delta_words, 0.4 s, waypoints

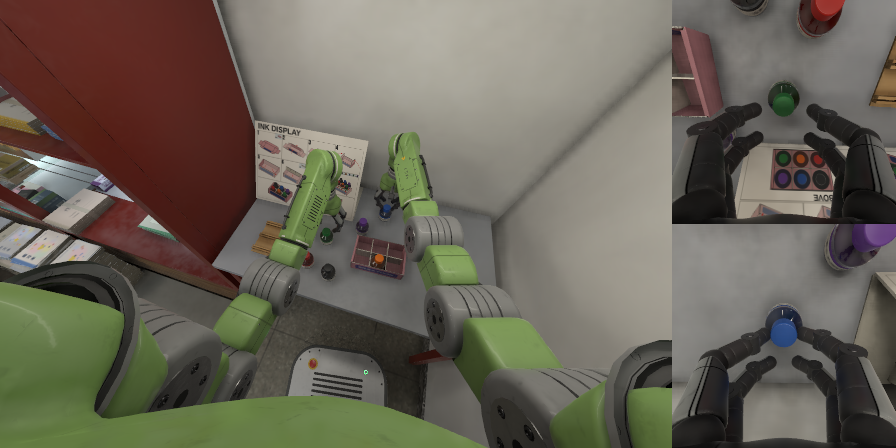R 198 660 547, 0 100 0, -96 0 27, 26, tips 18 -21 147, 18 21 147, -18 16 146, -18 -17 147. L -31 635 437, 0 100 0, -96 0 27, 47, tips 19 32 147, 18 -32 146, -18 -32 147, -18 32 146. Base. Camera 723, 0 83 56, 100 0 0

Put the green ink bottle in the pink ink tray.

R near 1 tipaway 0 close 18t500515495i500481493m500486494r500516493 L right 1 away 1 tipaway 0 open 1t500500500i500500500m500500500r500500500 B500500500
